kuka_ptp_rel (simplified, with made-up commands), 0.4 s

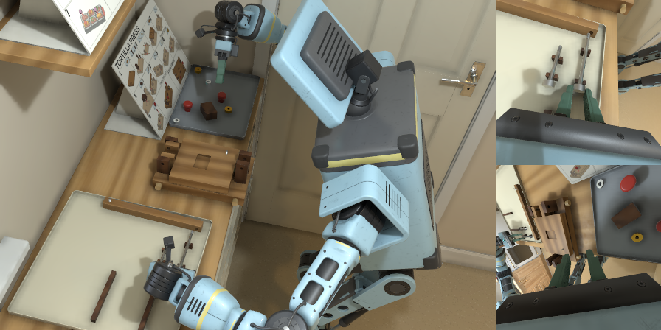R joints 88 55 -39 94 -75 102 36, 498 -297 201, -3 54 -84, 5 -84 -54, 31. L joints 67 66 -48 94 -67 76 -76, 470 323 30, -2 -66 -75, -100 3 0, 21. Torso joints 430. Base. Camera 266 1234 1380, 5 -71 -71, -98 -17 10

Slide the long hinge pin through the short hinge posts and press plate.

R: PTP_REL {A1 0.04, A2 -0.10, A3 -0.06, A4 -0.16, A5 -0.06, A6 0.03, A7 -0.06}
L: PTP_REL {A1 9.97, A2 -9.01, A3 -0.90, A4 -4.81, A5 -1.69, A6 8.89, A7 10.83}
L: GRIP(0.0)
